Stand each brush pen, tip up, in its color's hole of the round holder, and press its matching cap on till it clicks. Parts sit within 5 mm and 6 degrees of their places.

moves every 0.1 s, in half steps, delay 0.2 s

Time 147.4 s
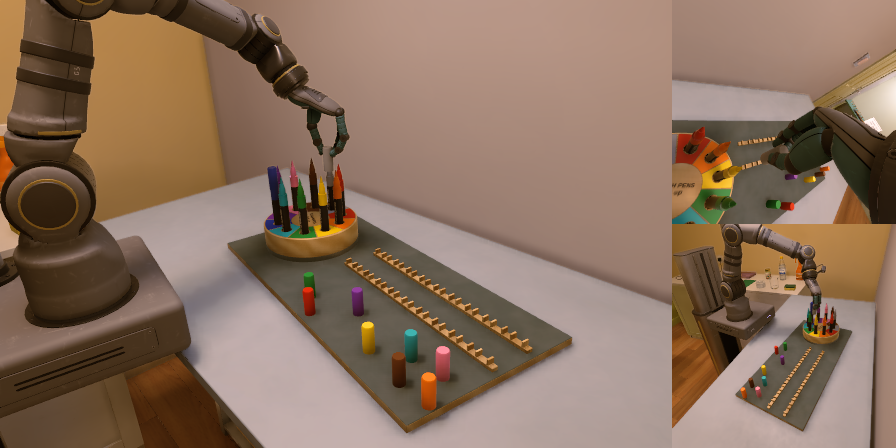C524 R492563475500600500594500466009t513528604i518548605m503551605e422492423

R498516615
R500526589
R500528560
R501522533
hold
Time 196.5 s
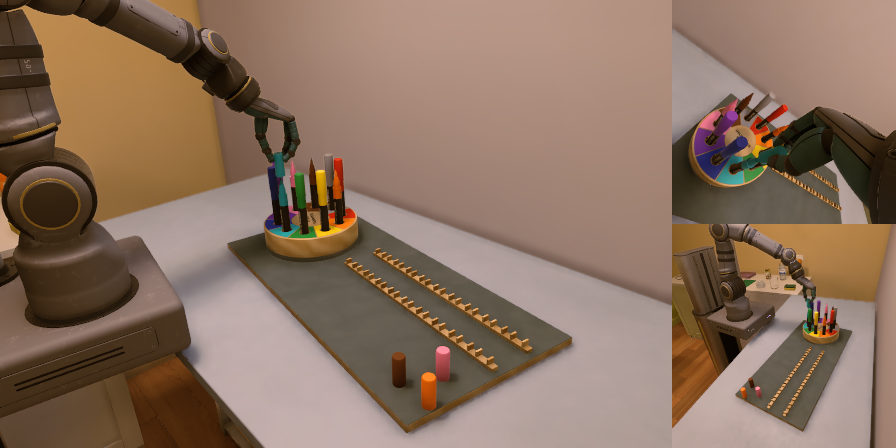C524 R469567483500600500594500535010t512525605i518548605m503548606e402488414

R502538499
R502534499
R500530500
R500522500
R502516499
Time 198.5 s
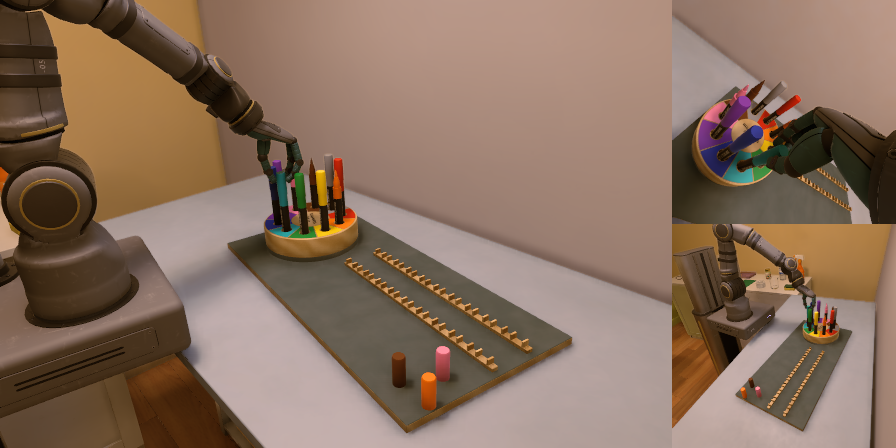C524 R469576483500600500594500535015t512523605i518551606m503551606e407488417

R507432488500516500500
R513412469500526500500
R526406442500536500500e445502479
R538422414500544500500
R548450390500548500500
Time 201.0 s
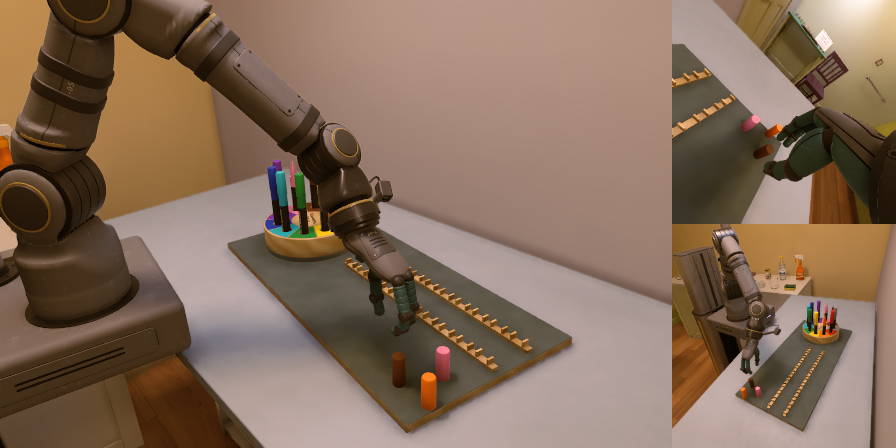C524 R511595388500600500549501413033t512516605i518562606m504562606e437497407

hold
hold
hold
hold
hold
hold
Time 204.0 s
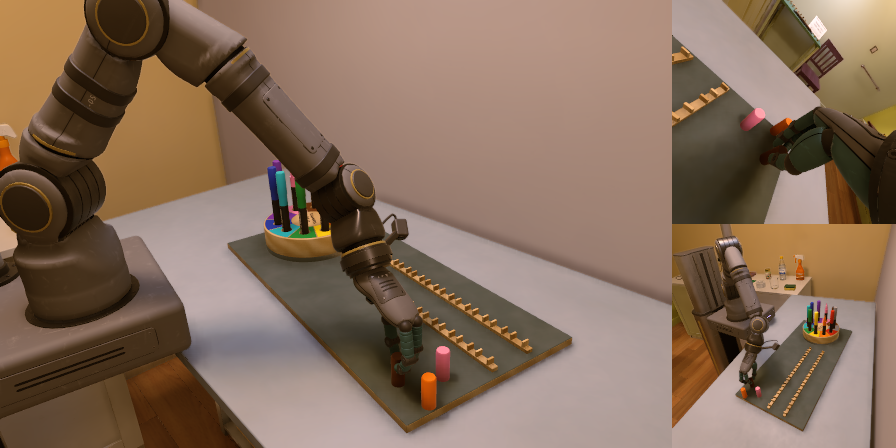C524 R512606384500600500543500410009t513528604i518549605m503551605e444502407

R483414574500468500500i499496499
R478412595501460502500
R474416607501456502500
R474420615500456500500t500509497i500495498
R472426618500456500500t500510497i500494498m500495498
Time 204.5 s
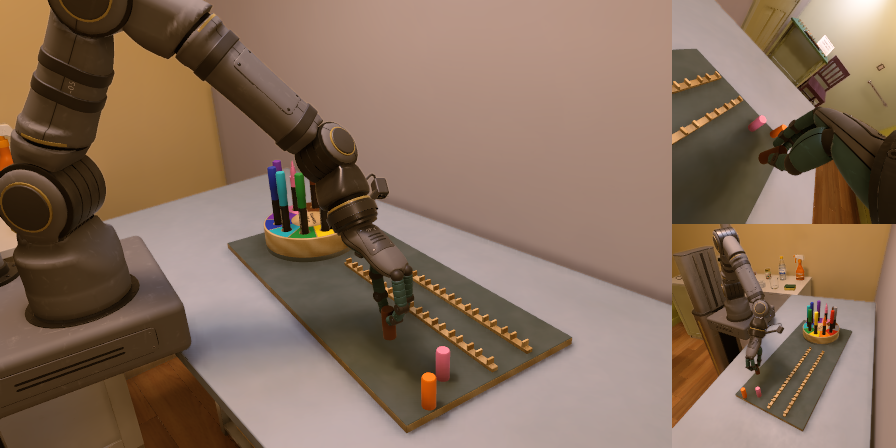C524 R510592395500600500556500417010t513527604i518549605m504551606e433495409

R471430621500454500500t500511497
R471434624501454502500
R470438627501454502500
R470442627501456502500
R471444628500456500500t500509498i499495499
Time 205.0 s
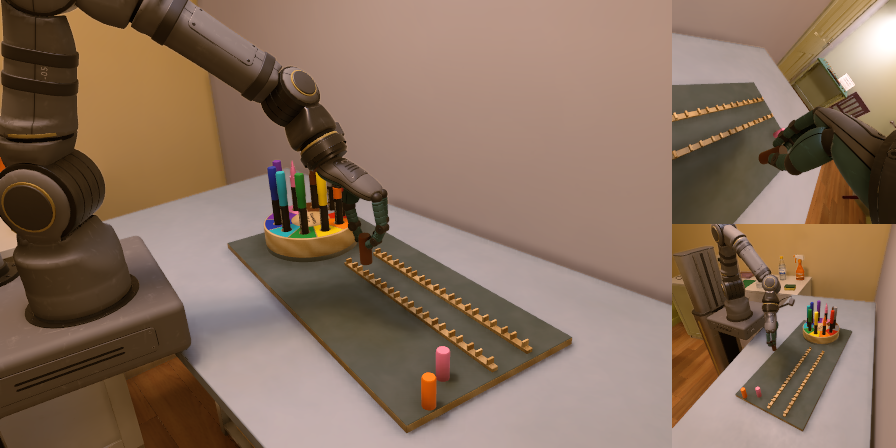C524 R504577418501600500579500439009t513528604i518549605m504551606e418489413

R470448630500456500500t500508498i499496499
R469452632500454500500t500507498m500496498
R469456632500454500500
R470460634501454502500
R468464635501456502500
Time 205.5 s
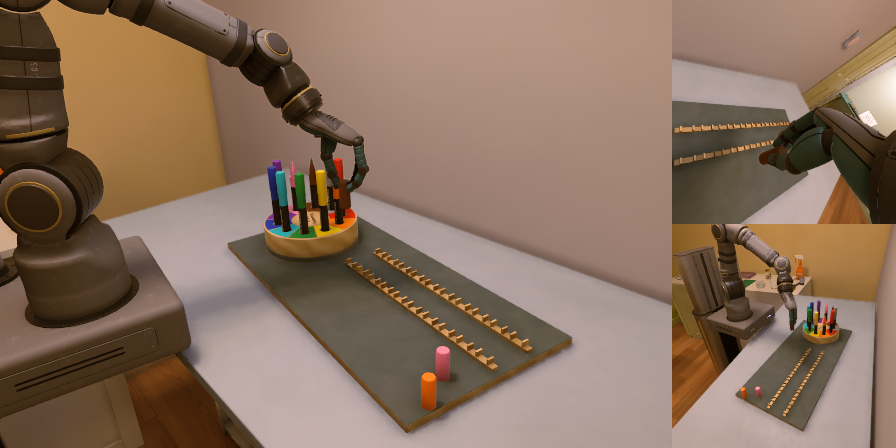C524 R498566444500600500594499466010t513527605i518549606m504551606e410488415

R468470635501456502500
R467474636500456500500
R468480638500454500500t500509497i500496498
R469484640502454499500t500510497i500495498m500496498
R468492638503456501500t501511496i500494498m500495498
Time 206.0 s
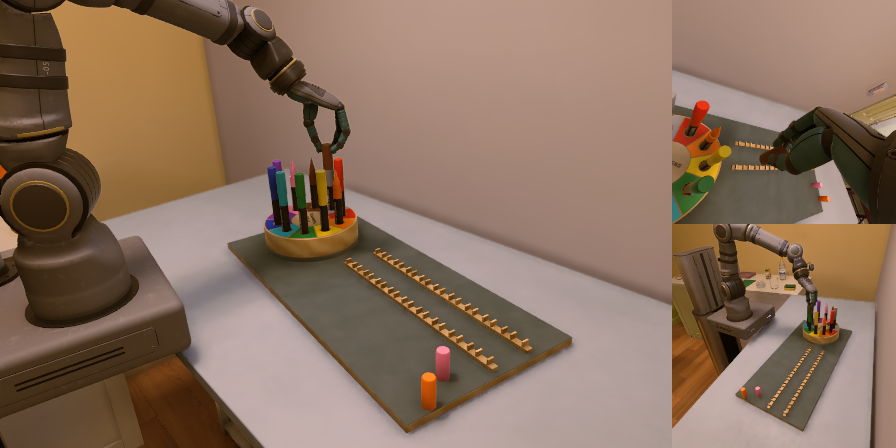C524 R491559471500600499600500496010t513527605i517549606m503551605e412489417

R468502638503456501500
R470514630501458502500
R474528615500460500500t500510497
R479532587500468500500
R487532555502476499500
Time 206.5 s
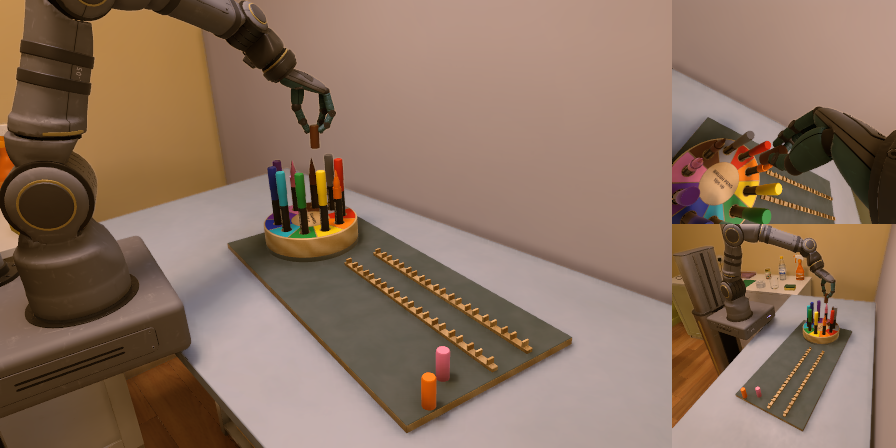C524 R485558499500600500596500527009t513528604i518549605m503551605e422492423

R493524529t500508498i499496498
Rt500507498m501496498
hold
R500502500501498502500i500497499
R502500499
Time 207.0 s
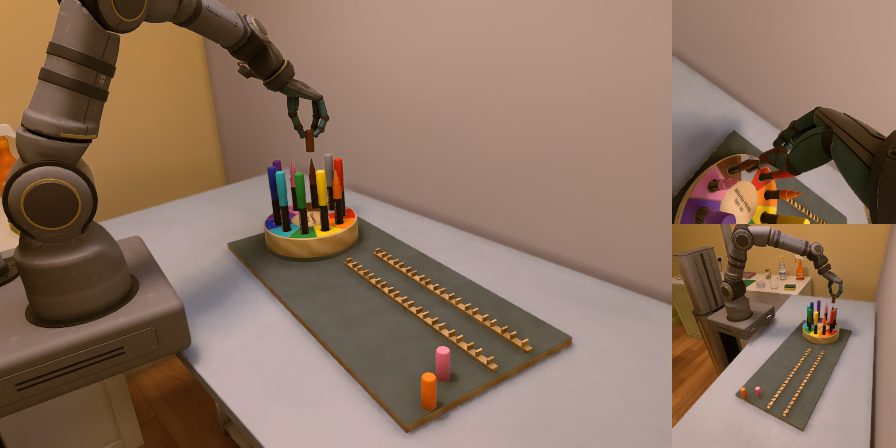C524 R482564511500600500591500542010t513527604i518549605m503551605e428495429

hold
R502498499500500500500
R502500499
R502504499
R503510498
R502520496
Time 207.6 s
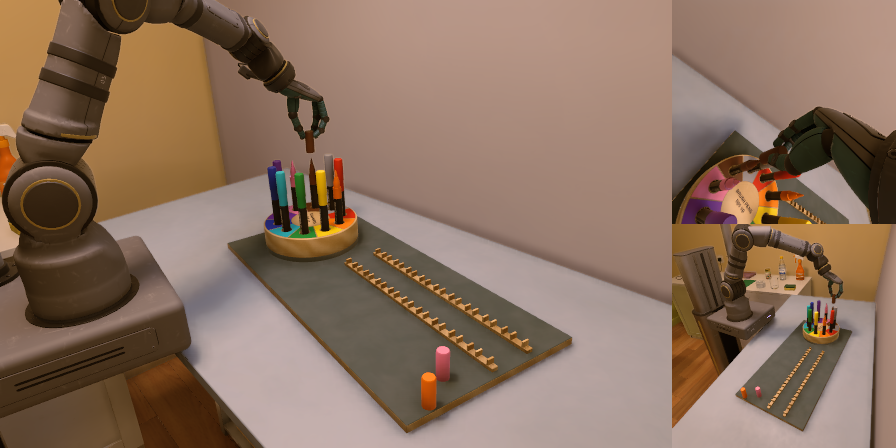C524 R482564511500600500590500543010t513527604i518549605m504551605e428495428

R502528496
R502534496
R502538499
R502538499
R500538500
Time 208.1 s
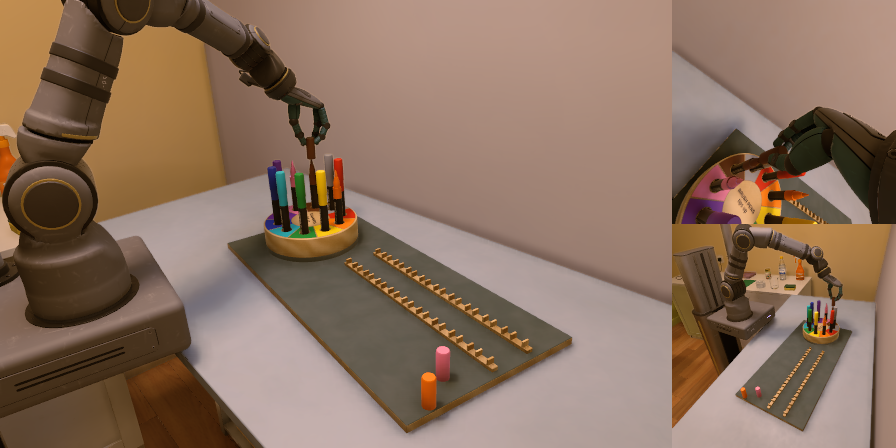C524 R482568511500600500590500543010t513527604i518549605m504551605e429496429

R500532500
R502528499
R502522499
R502516499
hold
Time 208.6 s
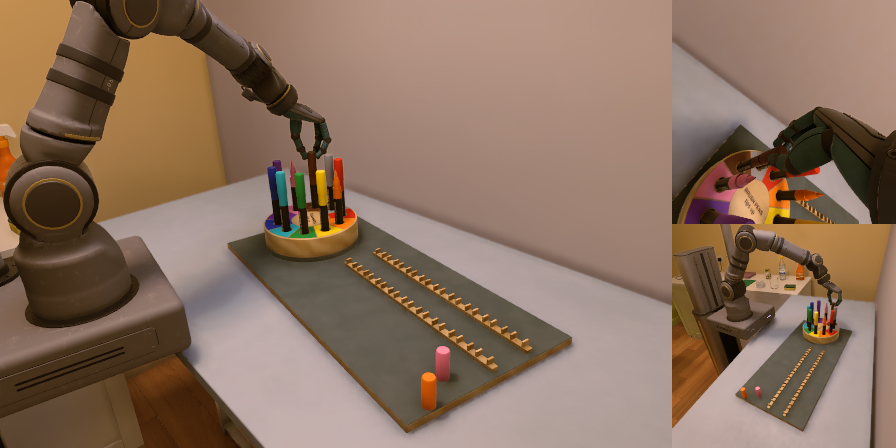C524 R482575511500600500590500543010t513527604i518549605m504551605e431497431

Rt500509497i499495498m500496499
Rt500510497
Rt500511497
Rm500495499
hold
Rt500505498i500497499m500498499
R502506499t500499500i500499500m500500499
R502504499i500501500m500501500
R502500499t500499500i500502500m500502500
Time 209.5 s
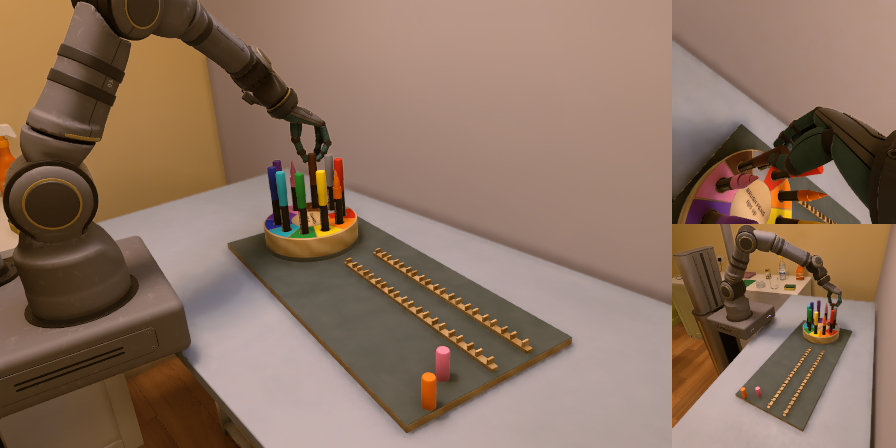C524 R482576511500600500590500543010t512527604i517548605m503551605e431498431

R502498499t500498500i500503500m500503501
R502494499t500497500i500504500m500504500
R502488499t500491500i500511500m500509500
R502480499t500493500
R502466492
R505446479500502500500
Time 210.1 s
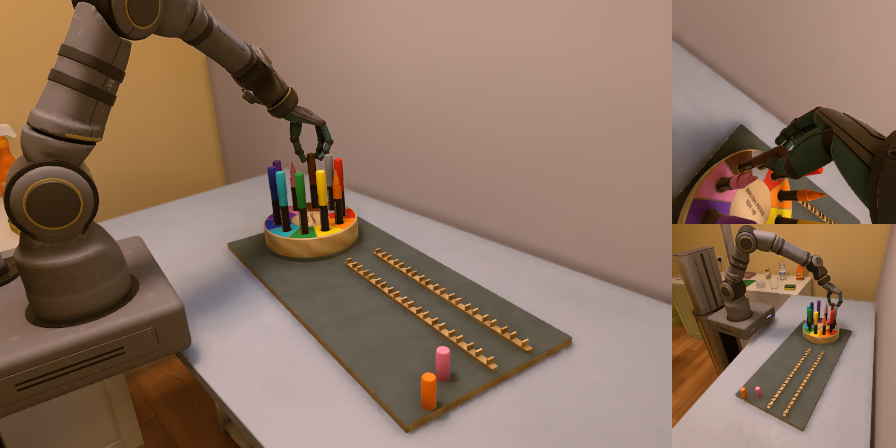C524 R482576511500600500590500543023t512521604i517556605m503558605e431498431

R513438455500510500500i500501501
R522442422500522500500i500501501
R532462394500532500500
R538480375500540500500
R540498367500544500500
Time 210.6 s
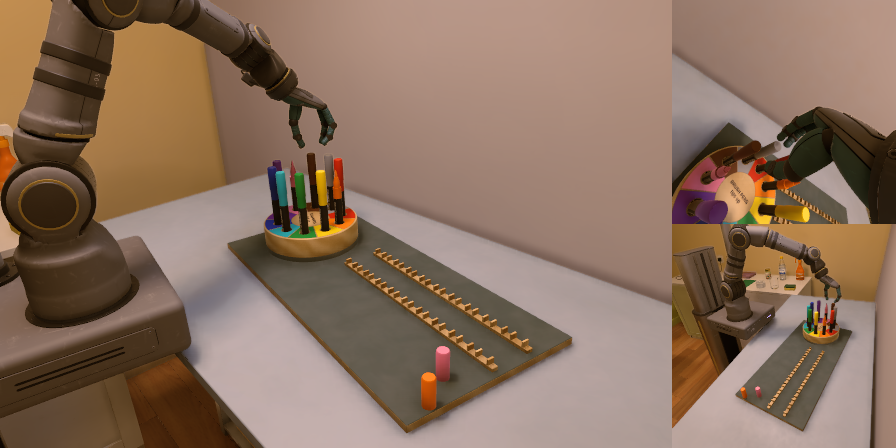C524 R483567505500600500592500539031t512517604i517562605m503562605e427494426

R540510364498546501500
R542518363498546501500
R543524364498546501500
R544528366500546500500
R545530368500546500500
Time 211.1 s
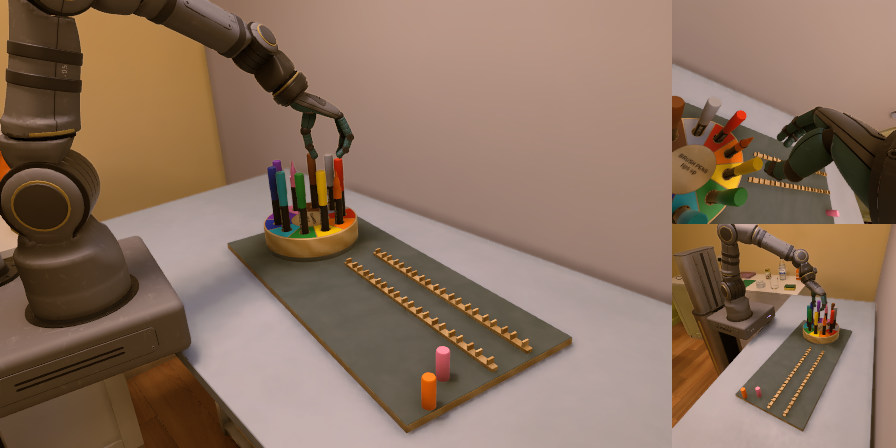C524 R492566477500600500600500507032t512517604i517562606m503562605e417490419

R545532368500544500500
R547536369498544501500
R547540369498542501500
R548542371498542501500
R548542371499542498500
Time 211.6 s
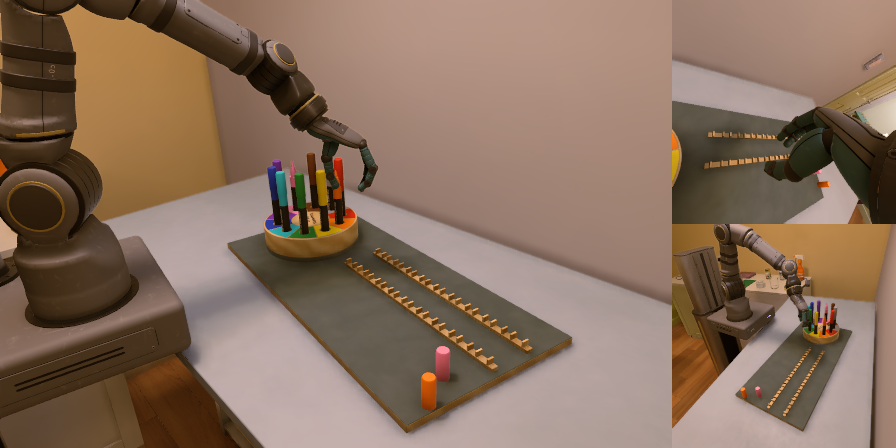C524 R501573451500600500597500476032t512517604i517562606m503562605e416489416

R548544371499542498500
R549546373499542498500
R550548374500540500500
R550550374500540500500
R550550374500540500500
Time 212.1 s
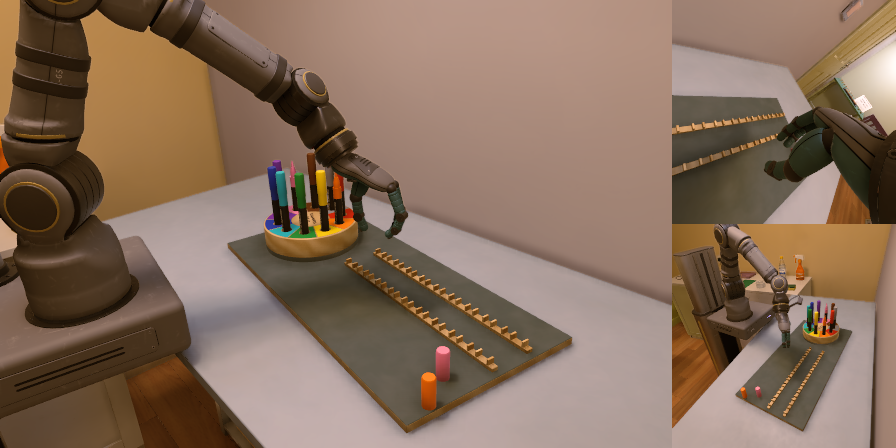C524 R510580427500600500588500452032t512517604i517562606m503562605e424491414

R549552377499538498500
R551556379499538498500
R549556387497534499500
R546554396498532501500
R536544418500526500500
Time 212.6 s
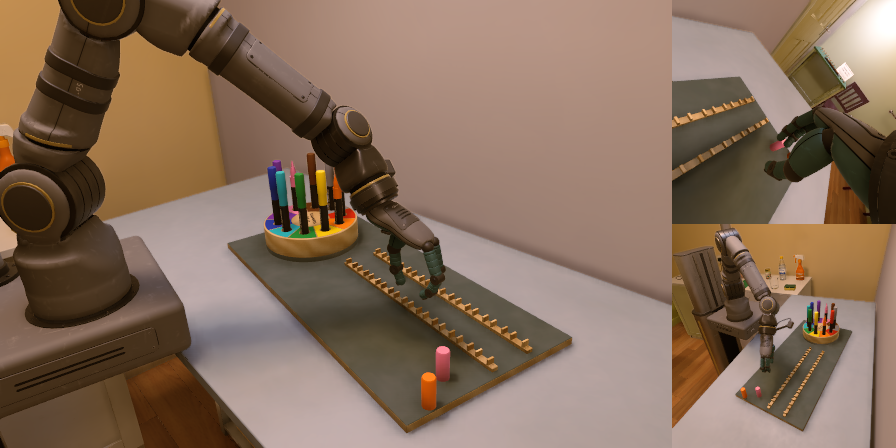C524 R521592400500600501570500428032t512517604i517562606m503562605e437497410

R526534442500518500500
R515522465499510498500
hold
hold
hold
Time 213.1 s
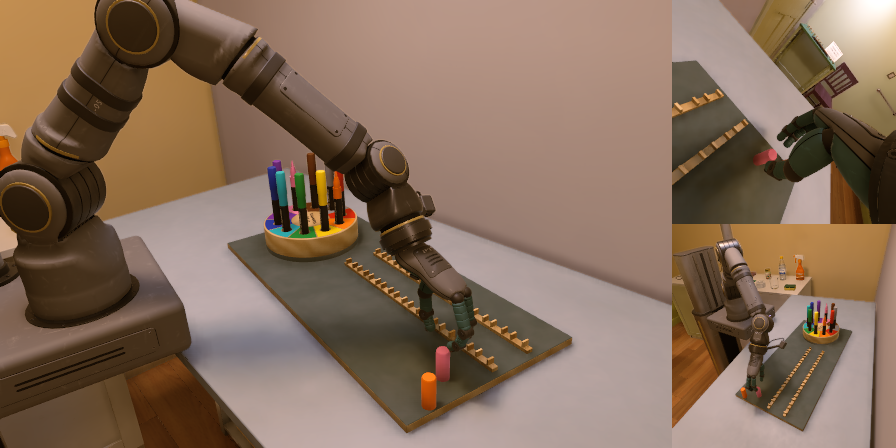C524 R526600387499600500559501419032t512517604i517562606m503562605e447504406

hold
R499512498t501502501i500496500m500498501
R499524498t501504501i500494500m500496501
R499534498t501504500m500496500
R499536498t500506500i500494500m500494500
R502526499t500506500i500494500m500494500
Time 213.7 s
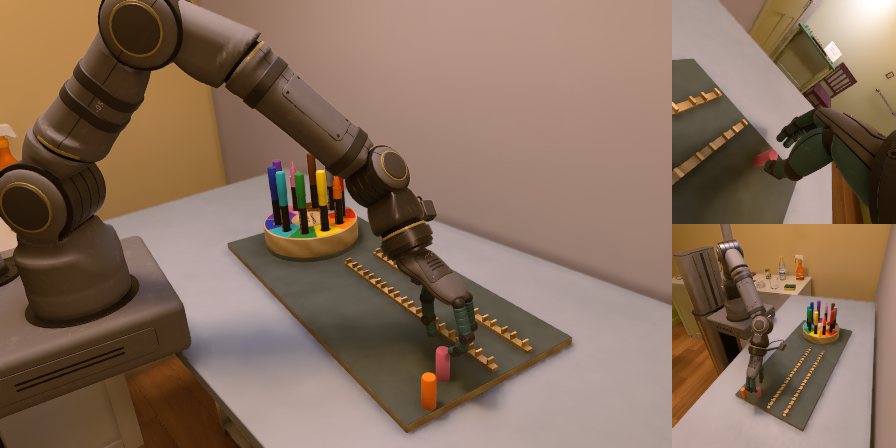C524 R527601386500600500558500419030t512518605i517560606m503561605e448505406

R500516500i500494500
Rt500505500i500494500m500494500
R500502500t500505500i500494500m500494500
Rt500501500i500496500m500494500
Rt500505499i500497499m500499499
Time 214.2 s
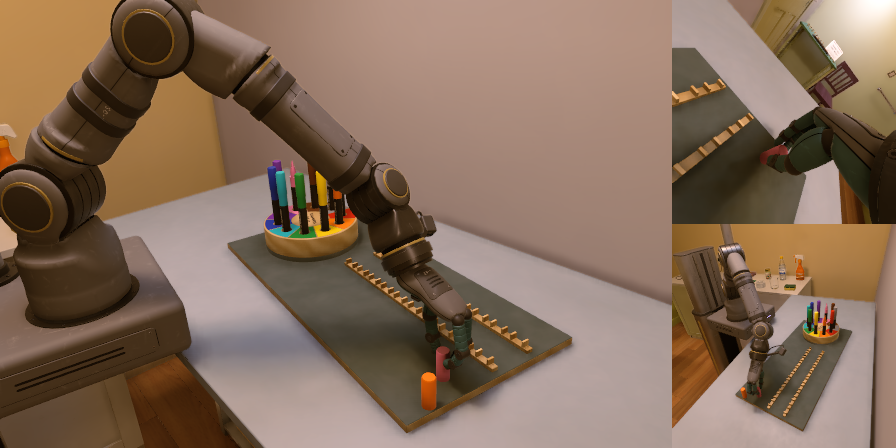C524 R527606386500600500558500419014t513525605i517551606m503553606e450508407

Rt501510497i500495497m501499498
Rt501514495i500493497m501498498
hold
Ri499492497m500495498
R500494500i499491497
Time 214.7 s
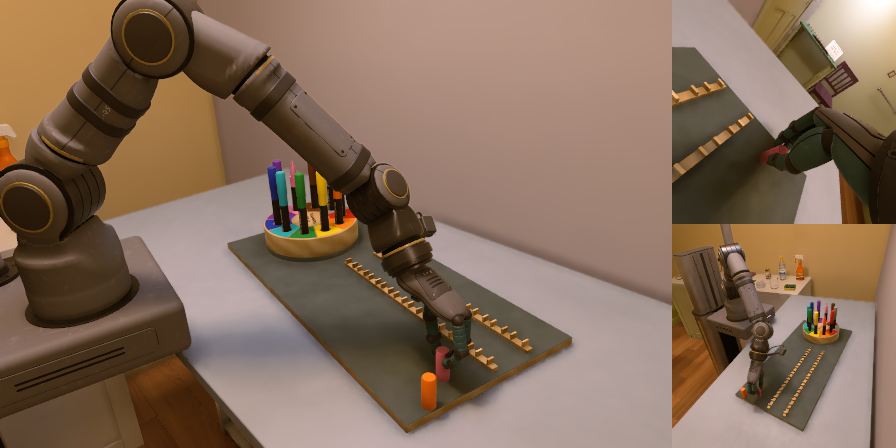C524 R527607386500600500558500419010t513527605i518549605m503551605e450508407

R499486503t501511497
R495466513
R489444530t500508498i500494498m500496499
R477426552
R468414575
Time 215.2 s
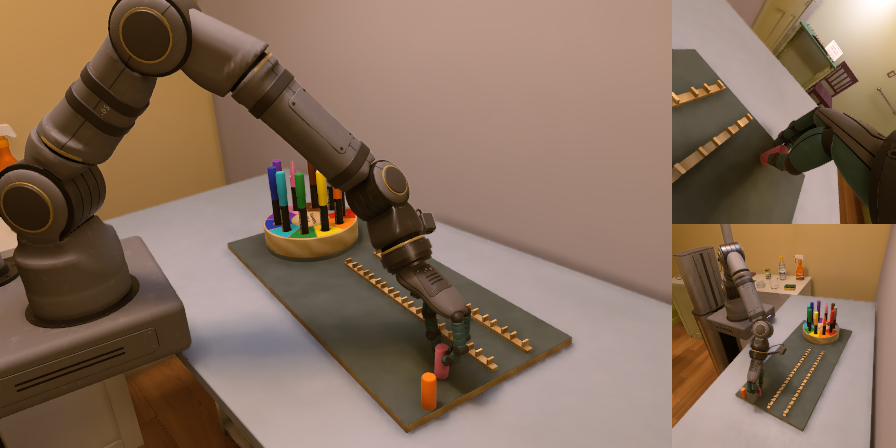C524 R526605386500600500558500419009t513527604i518548605m503551605e449507407

R459412593
R454414604t501510497i499495498m501495498
R450420611t502511497i499494498
R449426614t502512497
R450430619
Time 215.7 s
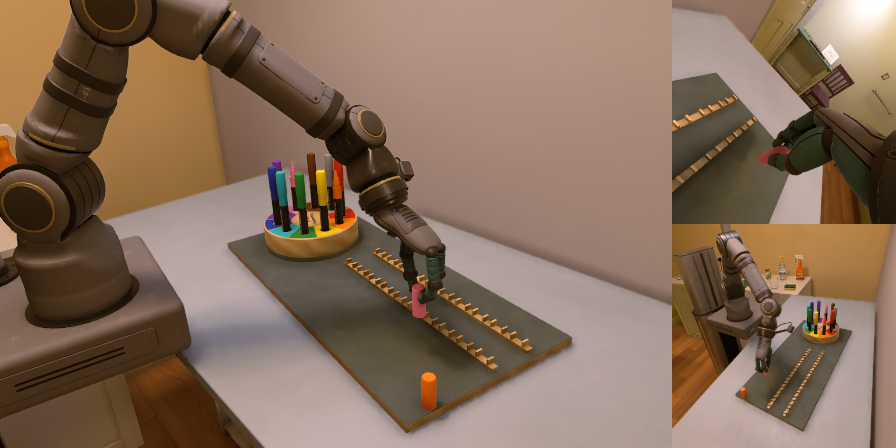C524 R520589400501600500558499419010t512527605i518548605m503551606e438498411

R448434620i499493498
R448438623m500494497
R446442624
R445446625
R446450626
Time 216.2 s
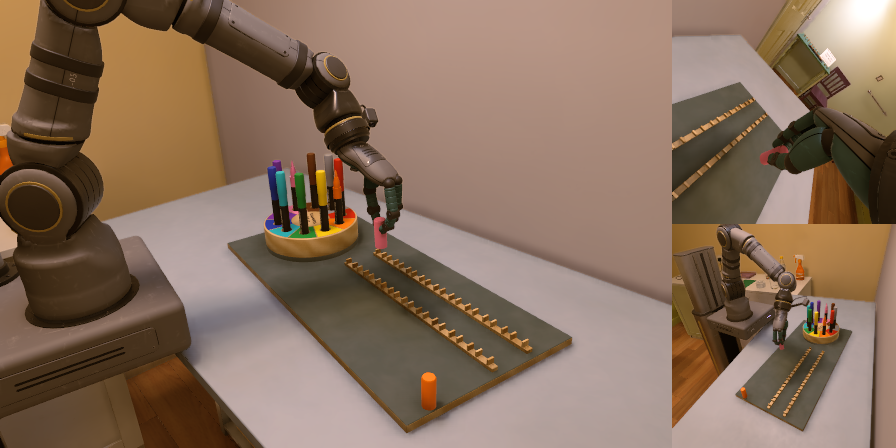C524 R510575424501600500558499419009t513528605i518548606m503551606e428493416

R446454626
R444458628t501511497i500495498m501496499
R444460628t501509497
R443464630i500496498
R443468630
